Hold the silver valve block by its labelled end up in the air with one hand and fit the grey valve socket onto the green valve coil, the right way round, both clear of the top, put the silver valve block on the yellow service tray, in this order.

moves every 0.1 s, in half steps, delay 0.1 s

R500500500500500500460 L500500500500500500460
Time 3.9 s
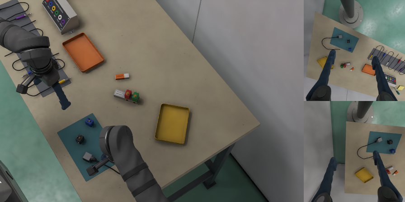C562 R481819355500600500426500567124e519771283 L423795413500600500425500567124e355755455

R501500504502504502460 L502506498500494500460
R503500508505512507460 L507518493500484500460
R507502519512526516500 L515538484500466500500
R512502530521542525460 L522562473500444500460
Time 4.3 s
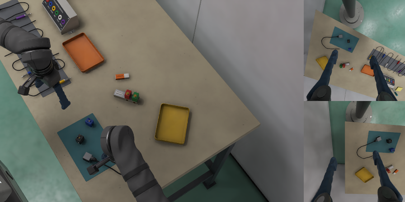C562 R481819356498600502428497570115e519772282 L423797413500600500422500562098e355756455

R514502541525556536460 L529582466500426500467
R517502547526564544460 L532594460500414500500
R519502549523568550460 L534600459500408500500
R521502552520568556476 L535602457498406500500
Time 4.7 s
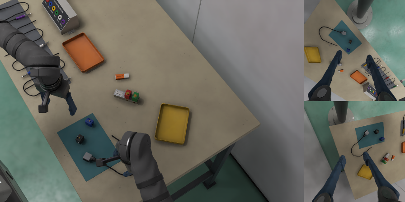C562 R483819363480596519457474587046e521783277 L428810407500600501403499524080e363762457

R519502549518566559500 L537604457498406498500
R519502551513564563500 L537602457498404498500
R519500549511560564500e489598478 L535602455500404498500
R521500550508556568500 L535602457500404498500
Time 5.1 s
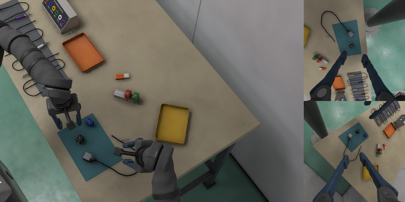C562 R487820372460583539505460591036e521799271 L434828400500600500405500469052e375773458

R521500550506552572500 L535602457500406498500
R521500550501550575500 L534602459500408498500
R521498552499546577500 L532604462498420500500e551594483
R521498550496540580500 L525604469498434500500
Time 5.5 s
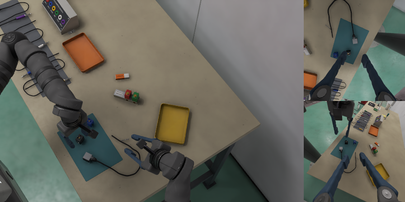C562 R490820380444561556548470582036e518815270 L440846392500600500436500423052e387786457

R519498547494534580500 L517602480500456498500
R520498545495530578500 L508598489500476498500
R517498539494522566500 L503584496
R512498528497516550500 L500562500
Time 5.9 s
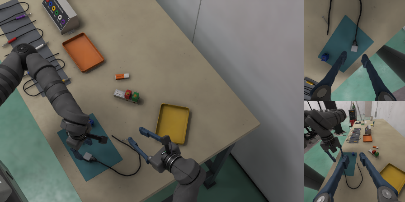C562 R494819388434534567571501570036e513828272 L443863389499600500457500410052e392801454

R508498517498508530500 L500536500
L500516500
L500506500
hold
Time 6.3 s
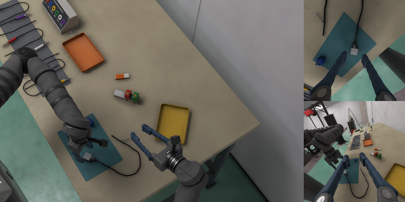C562 R495819391432523569573515567036e510834274 L443870389500600500457500410052e391806454

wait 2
L500506500
L500512500
L500526500
L500536500
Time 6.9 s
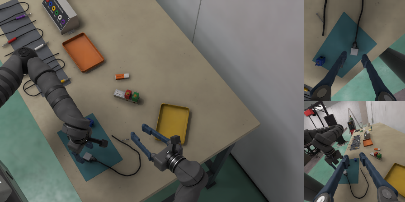C562 R495819391432523569573515567036e510834274 L443871389500600500457500410052e391806454

L500542500
L502544500
L502536500
L502526500
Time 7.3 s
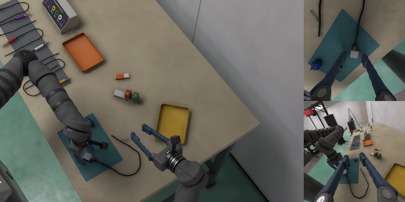C562 R495819391432523569573515567036e510834274 L443877389500600500457500410052e390810453

L500514500502500498500
hold
hold
L500500500500500500460
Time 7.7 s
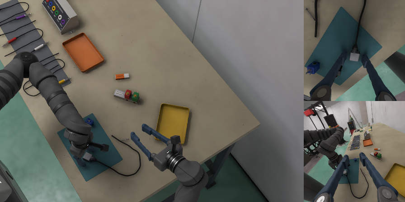C562 R495819391432523569573515567036e510834274 L443881389500600501457501410052e390812453

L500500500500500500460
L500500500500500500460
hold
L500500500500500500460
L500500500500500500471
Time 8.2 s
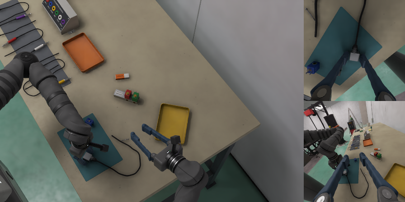C562 R495819391432523569573515567036e510834274 L443881389500600501457501410028e390812453

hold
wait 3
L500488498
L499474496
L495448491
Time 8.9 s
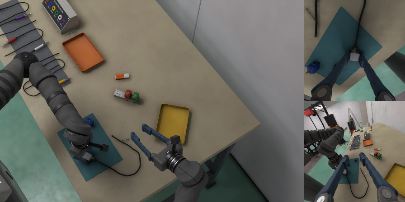C562 R495819391432523569573515567036e510834274 L443880389500600501457501410028e390811453

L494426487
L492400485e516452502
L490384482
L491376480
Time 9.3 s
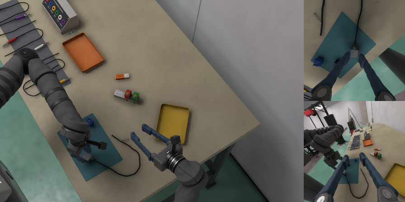C562 R495819391432523569573515567036e510834274 L443869387501600501457501410029e392805454

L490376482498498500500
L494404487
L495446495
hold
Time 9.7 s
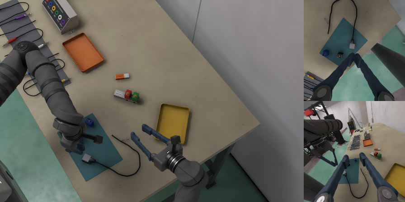C562 R495819391432523569573515567036e510834274 L441848384502600500458501409000e395794454

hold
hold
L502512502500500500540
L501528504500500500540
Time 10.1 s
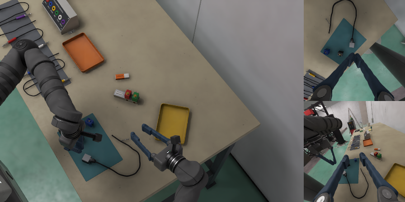C562 R495819391432523569573515567036e510834274 L441846384501600500458500409000e395793453

L503554508500498500540
L504578511500498502540
L506594513500496502540
L508594513500498502521
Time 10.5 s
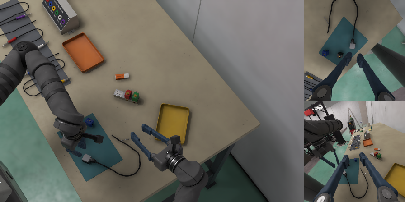C562 R495819391432523569573515567036e510834274 L441854385501600500459500409031e394797454

L506576511500498500500
L503554508
L501530504
hold
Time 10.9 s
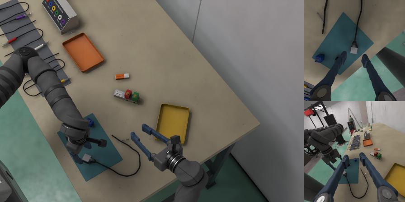C562 R495819391432523569573515567036e510834274 L442868387500600500460499408052e392805454

hold
hold
L500506500
L500514500
L502528500
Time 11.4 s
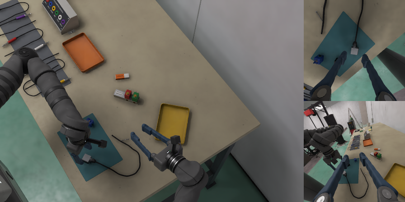C562 R495819391432523569573515567036e510834274 L442869387500600500460500408052e391806454

L502538500
L502544500502498500500
L500546500
L500538498
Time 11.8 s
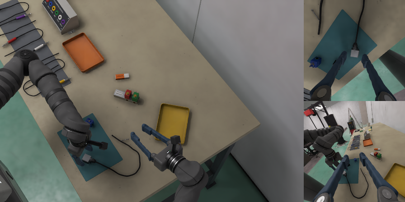C562 R495819391432523569573515567036e510834274 L443875388500600500460500408052e391809453

L502526500
L500514498
L500506500
hold
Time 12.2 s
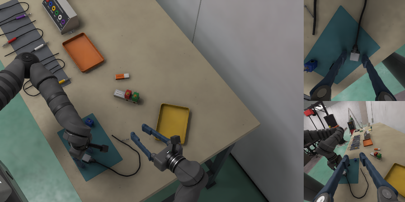C562 R495819391432523569573515567036e510834274 L443880387500600501461500408052e391812453

L500500500500500498460
L500500500500500498460
L500500500500500500460
hold
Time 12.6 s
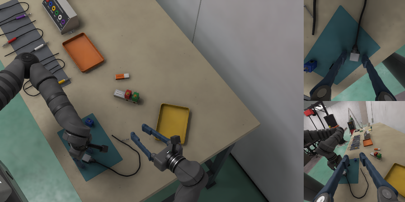C562 R495819391432523569573515567036e510834274 L443881387500600501461501408052e391812453

L500500500500500500460
L500500500500500500471
hold
hold
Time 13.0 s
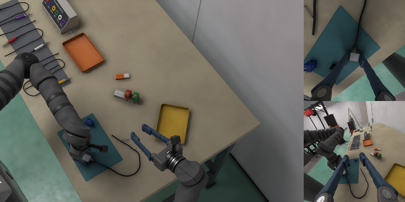C562 R495819391432523569573515567036e510834274 L443881387500600501461501408028e391812453

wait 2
L500488498
L499474496
L495448493
L492424489e510466503
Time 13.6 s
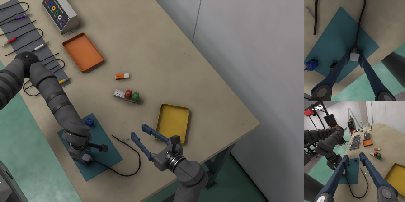C562 R495819391432523569573515567036e510834274 L443878387500600501461501408028e391811453

L488400486
L488384484
L487376482
L486374484
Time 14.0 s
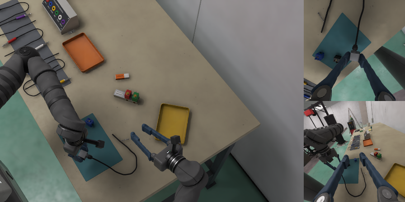C562 R495819391432523569573515567036e510834274 L441861385501600501461501408028e393803453

L489380492497494495500
L493390505491488491500
L500408526485476480500
R500500502500500502500 L505424545478464472500
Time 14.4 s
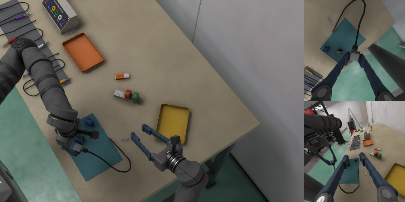C562 R495819391432523569573515567036e510834274 L439841384505600498465500406028e394792454

R499496510499502510500 L511438560469454465500
R495490523496504524500 L514444571463450462500e347562534
R491478545493504546500 L515446575459450462500
R488468565492504568500 L515446577455450463500
